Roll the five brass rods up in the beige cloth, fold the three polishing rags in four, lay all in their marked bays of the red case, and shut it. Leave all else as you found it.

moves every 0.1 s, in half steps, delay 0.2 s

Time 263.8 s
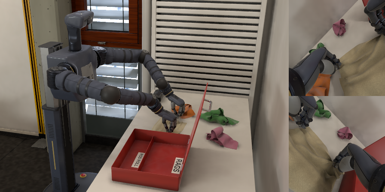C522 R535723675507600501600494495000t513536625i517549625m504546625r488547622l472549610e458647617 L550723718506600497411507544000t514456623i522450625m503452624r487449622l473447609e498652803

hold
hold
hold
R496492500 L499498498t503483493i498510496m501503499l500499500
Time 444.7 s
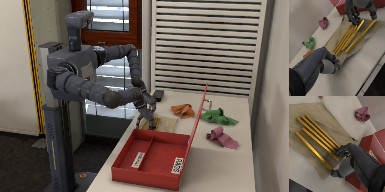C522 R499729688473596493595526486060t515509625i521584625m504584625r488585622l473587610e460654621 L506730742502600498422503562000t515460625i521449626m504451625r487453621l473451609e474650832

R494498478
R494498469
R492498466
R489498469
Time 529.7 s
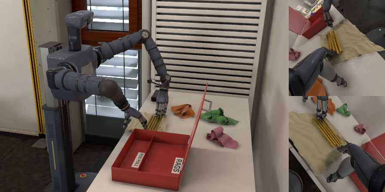C522 R484726689496600500599504512096t515488623i521605624m504606625r487607621l472604602e457638614 L523731751492600505516496599096t515512623i521394624m504393625r487393622l472396602e498616797

R500510500497500502500 L498496524500492496500
R502510499494500501500 L494496526499488494500
R502510499 L483498519501482495500
R502510499498500501500 L475500509501478495500
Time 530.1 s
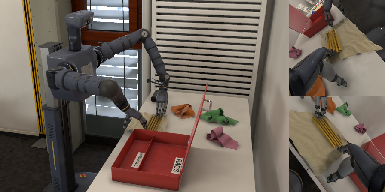C522 R485727689495600498599505512096t515488623i521605624m504606625r487607621l472604602e457639615 L523730755494600505512496599096t515512623i521394624m504393625r487393622l472396602e496616800

R501510497 L466500505501474495500
R499508498 L460500507502474492500
R500506500 L460502507502474492500
R501506502 L465502504501474495500
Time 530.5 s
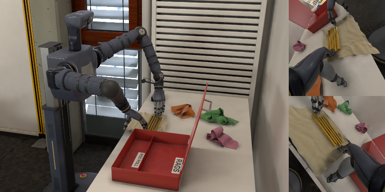C522 R485729688495600496599506512096t515488623i521605624m504606625r487607621l472604602e458640617 L518730758497600505495495600096t515512623i521394624m504393625r487393622l472396602e491614808

L478502499502480496500
R500502500 L490502494502486496500
R500502500 L495502487
L495500482
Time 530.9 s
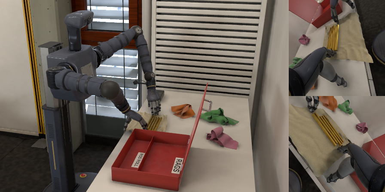C522 R485731689495600496599506512096t515488623i521605624m504606625r487607621l472604602e458641617 L510730758501600506476494597096t515512623i521394624m504393625r487393622l472396602e485614816

L496500484
L495500487
L496500489
L498500488m499500500
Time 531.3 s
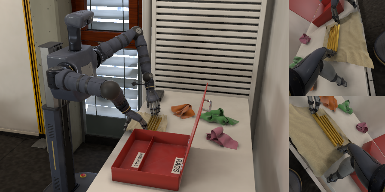C522 R485731689495600496599506512096t515488623i521605624m504606625r487607621l472604602e458641617 L510731755502600507473494596096t515512623i521395624m504394625r487393622l472396602e486615816

L497500490
L499500494
hold
Li500498499
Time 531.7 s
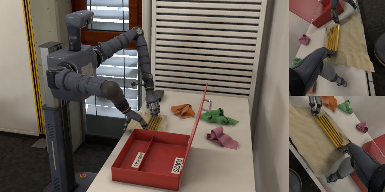C522 R485731689495600496599506512096t515488623i521605624m504606625r487607621l472604602e458641617 L509731753502600507473494596096t515512623i521395624m504394625r487393622l472396602e487616815

Lm501499500
hold
hold
Li501497499
Lm500499500
